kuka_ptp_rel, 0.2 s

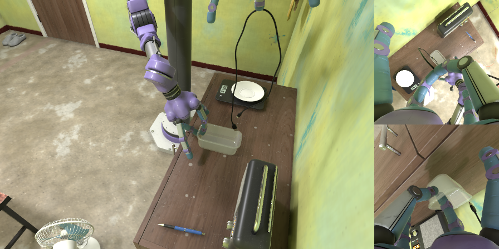R joints 43 -14 52 45 -95 -31, 761 21 55, 20 47 -86, 33 79 51, 0, tips 0 -8 178, 115 0 177, 0 12 179, -115 0 177. L joints 78 -14 61 55 -161 -124, 784 147 503, 38 12 -92, 89 -32 32, 0, tips 0 7 164, 115 0 177, -1 -8 164, -116 0 177. Camera 1344 -76 720, -68 6 -73, 9 100 0

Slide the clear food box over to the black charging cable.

R: PTP_REL {A1 0.22, A2 0.08, A3 -0.63, A4 1.96, A5 -1.52, A6 -2.00}
L: PTP_REL {A1 0.03, A2 -0.02, A3 -0.09, A4 -0.14, A5 0.14, A6 -0.11}
L: GRIP(0.2)
